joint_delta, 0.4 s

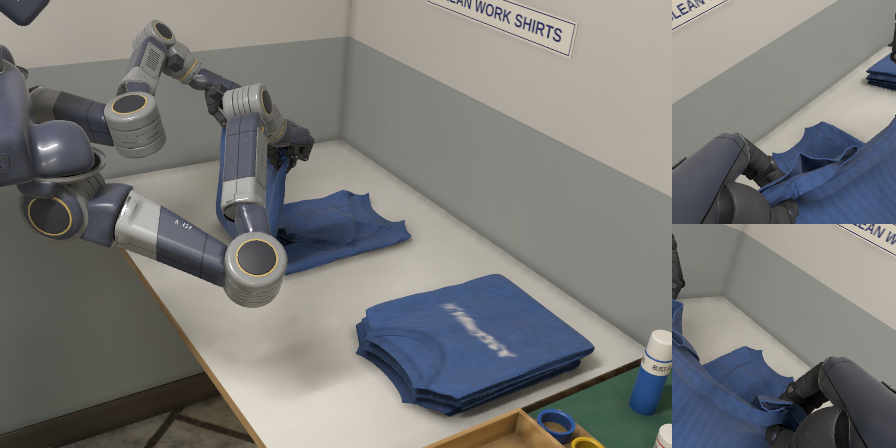R joints 39 78 -59 105 61 -79 41, 533 -83 1045, 13 25 -96, 94 29 20, 0, tips 19 41 123, 25 54 126, 5 47 123, -10 43 56, -22 42 51. L joints -49 96 75 105 -49 -95 -63, 535 132 1042, 13 -25 -96, -94 27 -20, 0, tips 16 -43 122, 19 -58 126, 5 -54 125, -10 -43 56, -22 -42 51. Torso joints 508. Base. Camera -199 -1310 1692, 51 72 -47, 83 -55 7

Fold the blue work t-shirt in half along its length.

R502501502505501497503500t501534481i493478490m500487492r500500500l501500500 L497501497506498497498500t504470483i501522490m500518489r500500500l501501501 B582502501
